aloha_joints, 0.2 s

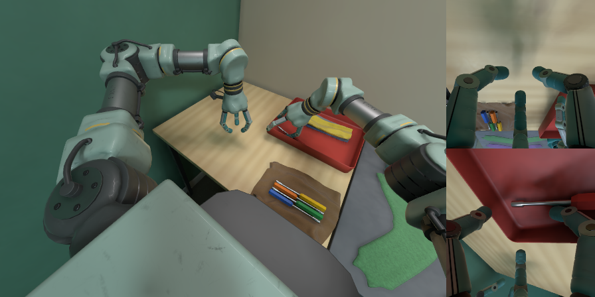R joints 88 -6 -89 47 -99 75 -1, 610 173 44, 7 47 -88, -86 -42 -30, 90, tips 0 -53 147, 46 26 147, -46 27 147. L joints 102 60 -97 113 -112 100 56, 453 288 86, 5 -13 -99, 82 57 -4, 39, tips 0 28 147, 24 -14 147, -24 -14 146. Torso joints 251. Base. Camera 85 51 481, 49 41 -77, 64 -77 0
[1.779, 1.053, -1.693, 1.970, -1.951, 1.744, 0.981, 0.28, 0.000, 0.028, 0.147, 0.024, -0.014, 0.147, -0.024, -0.014, 0.146, 1.528, -0.112, -1.561, 0.820, -1.727, 1.313, -0.018, 0.63, 0.000, -0.053, 0.147, 0.046, 0.026, 0.147, -0.046, 0.027, 0.147, 0.251, 0.000, 0.000, 0.000]

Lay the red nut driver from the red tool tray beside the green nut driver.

[1.779, 1.053, -1.693, 1.970, -1.951, 1.744, 0.981, 0.28, 0.000, 0.028, 0.147, 0.024, -0.014, 0.147, -0.024, -0.014, 0.146, 1.525, -0.103, -1.558, 0.833, -1.738, 1.284, -0.006, 0.63, 0.000, -0.053, 0.147, 0.046, 0.026, 0.147, -0.046, 0.027, 0.147, 0.251, 0.000, 0.000, 0.000]
